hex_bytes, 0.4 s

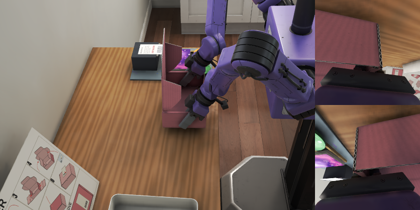R 42 919 1117, -54 84 8, -8 5 -100, 15. L 29 921 884, -55 84 -3, -3 -5 -100, 16. Base. Camera 980, -5 68 73, 100 7 0

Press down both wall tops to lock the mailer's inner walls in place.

800800800800800800E098007FE8007DD8007FFDEF800800807
